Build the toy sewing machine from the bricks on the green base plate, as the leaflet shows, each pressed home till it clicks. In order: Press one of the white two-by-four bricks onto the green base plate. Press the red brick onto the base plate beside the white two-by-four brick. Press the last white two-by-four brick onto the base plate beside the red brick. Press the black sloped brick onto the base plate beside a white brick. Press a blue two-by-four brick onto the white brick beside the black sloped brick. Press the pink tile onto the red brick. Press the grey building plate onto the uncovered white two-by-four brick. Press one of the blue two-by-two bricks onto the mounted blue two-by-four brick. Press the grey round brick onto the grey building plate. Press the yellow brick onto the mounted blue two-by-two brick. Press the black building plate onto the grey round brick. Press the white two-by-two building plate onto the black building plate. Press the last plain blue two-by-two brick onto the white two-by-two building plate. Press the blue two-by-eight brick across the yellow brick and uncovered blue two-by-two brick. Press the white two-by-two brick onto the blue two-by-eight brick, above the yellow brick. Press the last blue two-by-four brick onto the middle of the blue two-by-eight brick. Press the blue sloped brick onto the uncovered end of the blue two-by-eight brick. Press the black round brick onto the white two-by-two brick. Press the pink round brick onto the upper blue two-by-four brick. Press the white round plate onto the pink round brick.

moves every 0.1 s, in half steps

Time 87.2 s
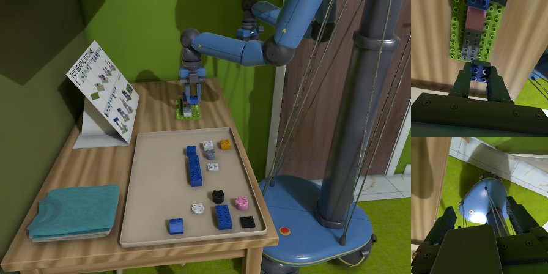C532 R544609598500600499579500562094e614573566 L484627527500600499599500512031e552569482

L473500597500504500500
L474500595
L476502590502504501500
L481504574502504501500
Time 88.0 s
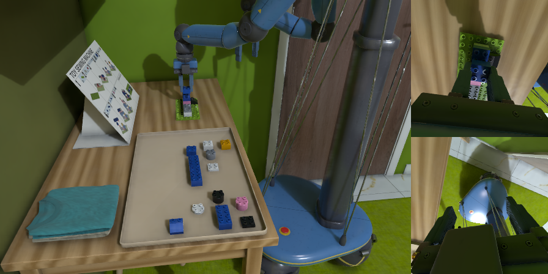C532 R544609598500600499579500562094e614573566 L476629554500600500600500508031e536555503

hold
L500502500
hold
L500504500
L497508501
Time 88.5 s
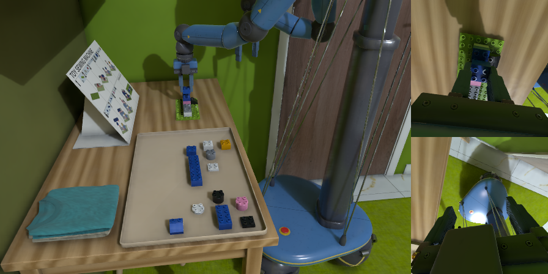C532 R544609598500600499579500562094e614573566 L476630554500600500600500508031e536555503

L497512501
L497510501
L498510499
L498508499
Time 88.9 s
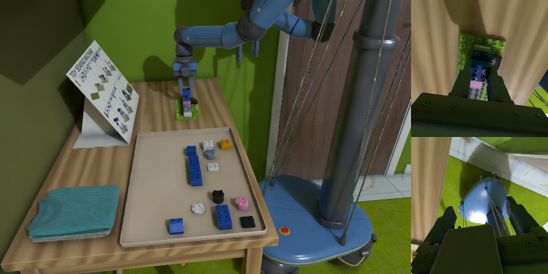C532 R544609598500600499579500562094e614573566 L476632554500600500600500508031e535555503

L500508500
L500510500
L500514500
L500518500
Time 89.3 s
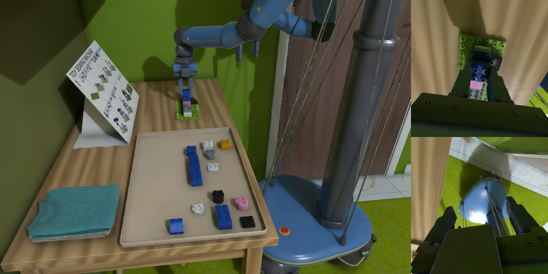C532 R544609598500600499579500562094e614573566 L476632554499600500600501508031e534554504

L500520500
L500518500
hold
hold
L500510500
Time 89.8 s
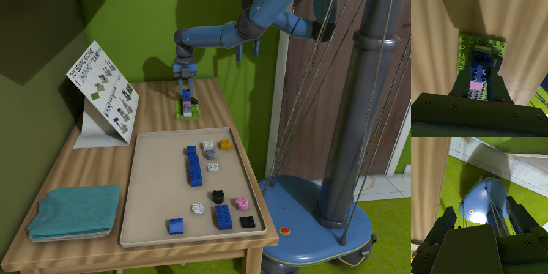C532 R545609598500600499579500562094e614573566 L476633554500600500600500508031e534553504

L500504500500500500511
hold
hold
hold
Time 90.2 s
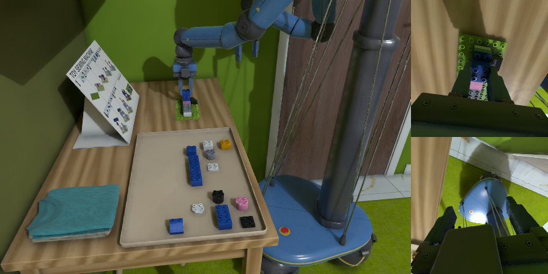C532 R544609598500600499579500562094e614573566 L476633554500600500600500508034e534554504

hold
L500502500
hold
hold
L500484500
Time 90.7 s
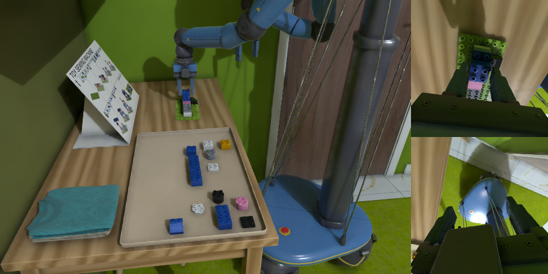C532 R544609598500600499579500562094e614573566 L476633554500600500600500508042e534554504

L502468494
L507468468
L514478438
L520490415500498500500
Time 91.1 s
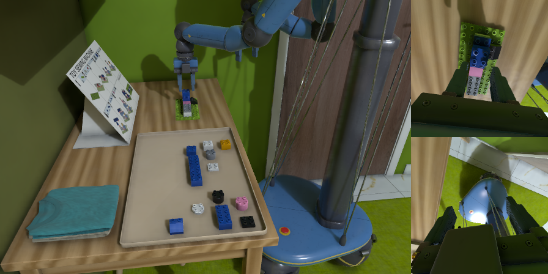C532 R544609598500600499579500562094e614573566 L477626547499600500600501508042e540560497

L522500405
L523504401498498499500
L523504401498496499500
L523504401
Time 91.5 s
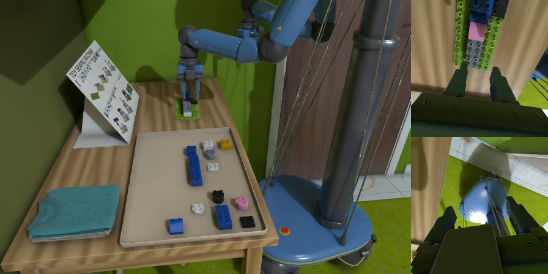C532 R544609598500600499579500562094e614573566 L482626526499600500599501510042e550568484

L523504401
L523506403500498500500
L523508403
L523510401498498499500
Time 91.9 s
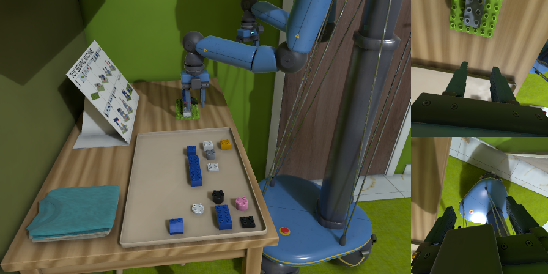C532 R544609598500600499579500562094e614573566 L488626504499600501599501511042e562572473

L523510403498498499500
L521510402
L521510402498498499500
L523510403
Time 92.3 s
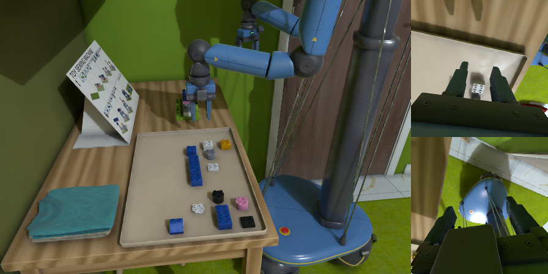C532 R544609598500600499579500562094e614573566 L493628483500600500599500513042e571573468

L523510403500498500500
L522512405
L521512407497498501500
L518514418
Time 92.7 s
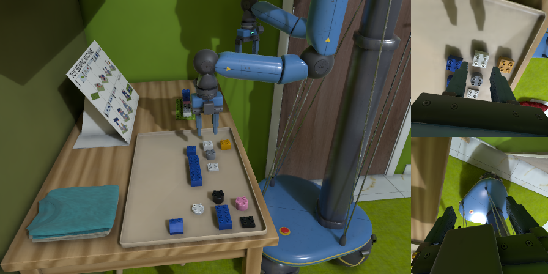C532 R544609598500600499579500562094e614573566 L498630462500600501599500514042e578574467

L512516438498498499500
L509518460
L505518478498498499500
L502512490
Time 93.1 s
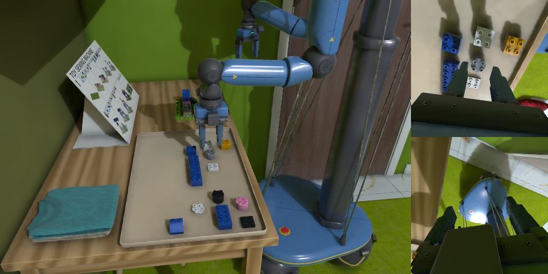C532 R544609598500600499579500562094e614573566 L500633452500600500599500515042e578574467

hold
hold
hold
L496516498
L495530496
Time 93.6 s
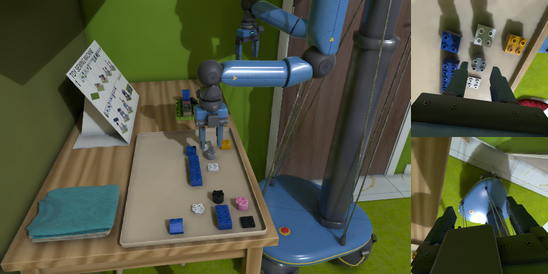C532 R544609598500600499579500562094e614573566 L500634452500600500599500516042e578574467

L497538497
L498538499
L500530500
L500520500
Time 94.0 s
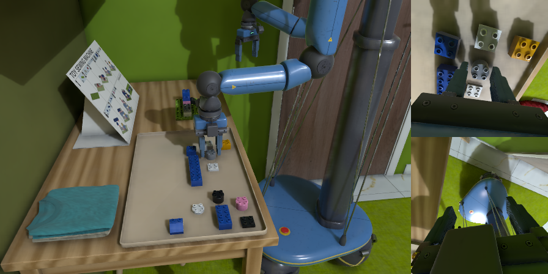C532 R544609598500600499579500562094e614573566 L499642451500600500599500516042e577574467

L500510500
hold
hold
L500502500500500500460
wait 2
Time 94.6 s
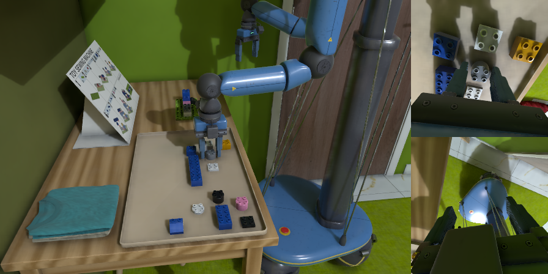C532 R544609598500600499579500562094e614573566 L499643451500600500599500516042e577574467

hold
hold
hold
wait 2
L500484500
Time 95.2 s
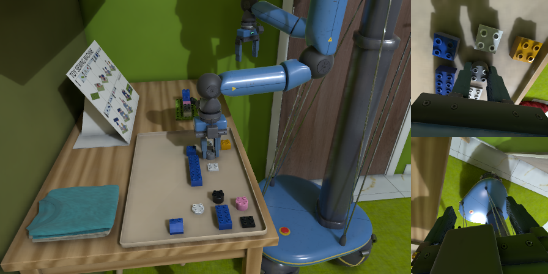C532 R544609598500600499579500562094e614573566 L499643451500600500599500516030e577574467

L501464503
L497446516
L491438535500502500500
L483452565
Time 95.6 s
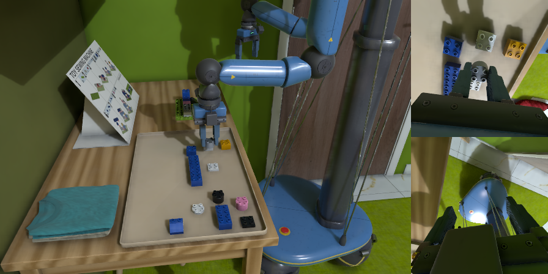C532 R544609598500600499579500562094e614573566 L499631455500600499599500515030e578574467

L476472590502502501500
L471486601502504501500
L472492605
L472494605501502498500
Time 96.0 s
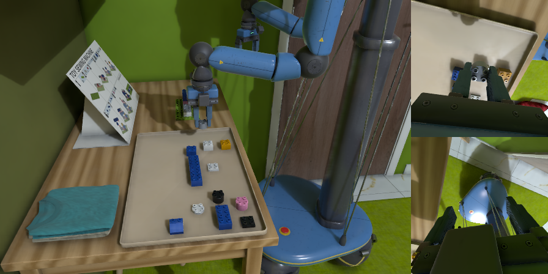C532 R544609598500600499579500562094e614573566 L493626476499600499599501513030e572574467

L472494604501502498500
L472494604502502501500
L472494605502504501500
L470496605
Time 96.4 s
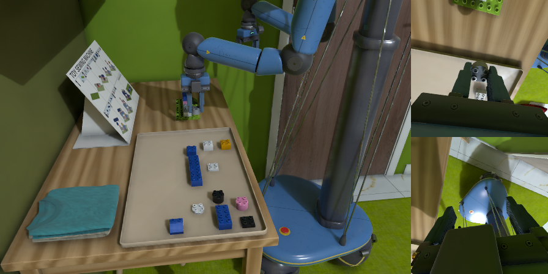C532 R544609598500600499579500562094e614573566 L487624499500600499599500511030e562572472

L471496603
L473498602502502501500
L474500595502504501500
L479502578
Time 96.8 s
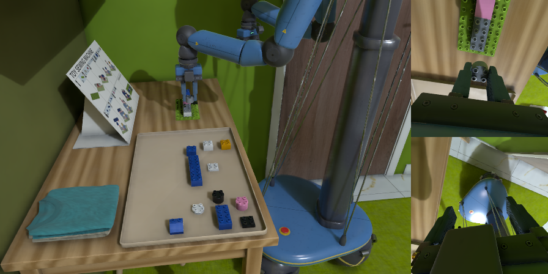C532 R544609598500600499579500562094e614573566 L480624521500600499600500509030e550568482

L484506561
L490512539500502500500
L494512519
L498510506
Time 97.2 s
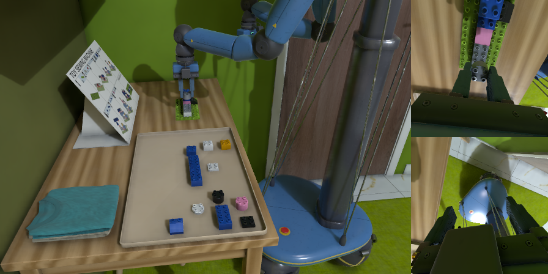C532 R544609598500600499579500562094e614573566 L478625530500600499600500508030e545565487

hold
L500502500
hold
L500504500
L500524500
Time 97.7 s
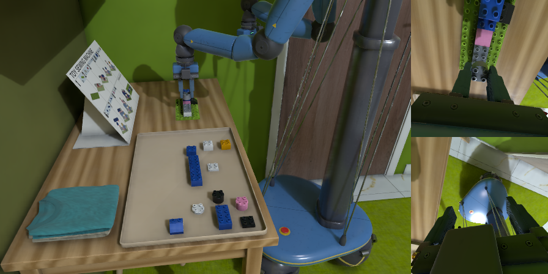C532 R544609598500600499579500562094e614573566 L478626530500600499600500508030e545565487

L500544500
L500540500
L497526501502502501500
L497516501
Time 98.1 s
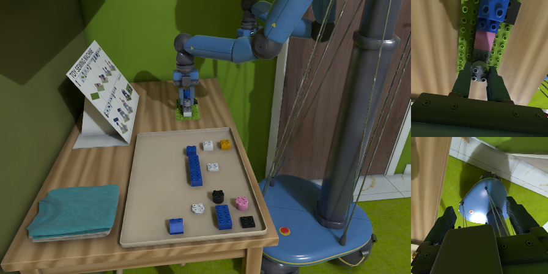C532 R544609598500600499579500562094e614573566 L478633530500600500600500507030e544565488

L500510500500500500500
L500508500
L500508500
L500510500
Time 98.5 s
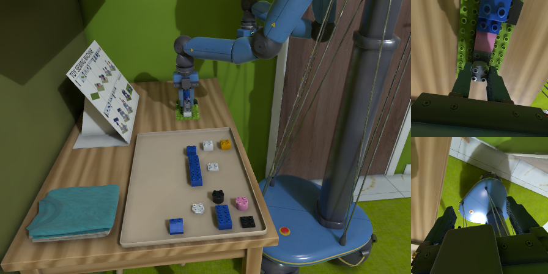C532 R544609598500600499579500562094e614573566 L477635530500600500600500507030e544565488

L502514501
L503518499
L501520498
L501518498
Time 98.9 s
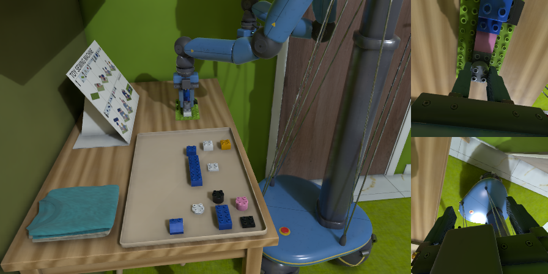C532 R544609598500600499579500562094e614573566 L477636530499600500600501507030e544565488

hold
hold
L503510499
L503504499500500500511
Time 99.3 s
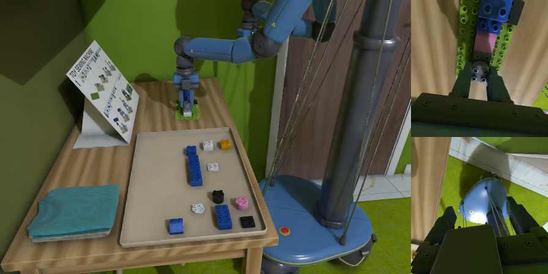C532 R544609598500600499579500562094e614573566 L477636530500600500600500507030e544565488

hold
hold
hold
hold
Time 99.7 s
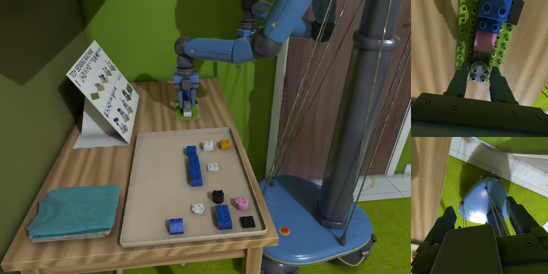C532 R544609598500600499579500562094e614573566 L478636530500600500600500507041e544565488

hold
hold
hold
L499482502
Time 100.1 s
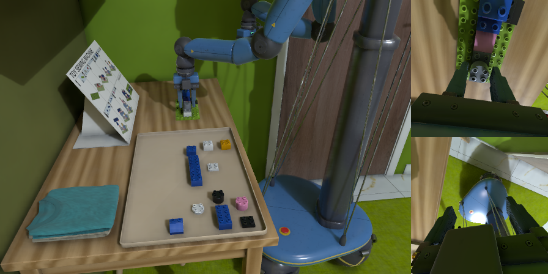C532 R544609598500600499579500562094e614573566 L478635530500600500600500507041e544565488

L502464496
L511456479500498500500
L524460456
L537478431
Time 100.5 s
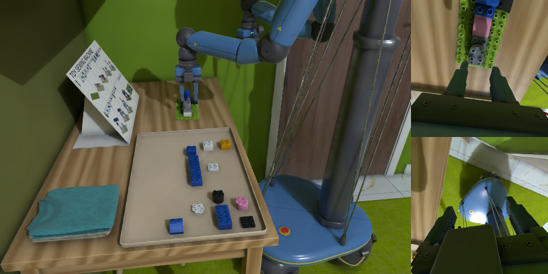C532 R544609598500600499579500562094e614573566 L481626524499600500600501508041e549567484

L546496413
L550506404
L550508404
L550510406498498499500
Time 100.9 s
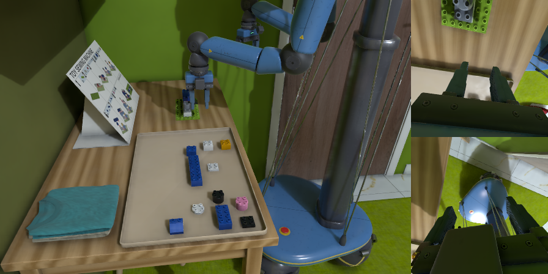C532 R544609598500600499579500562094e614573566 L492626503499600500600501508041e564572473

L549512408
L549512408
L550512406
L550512406500498500500
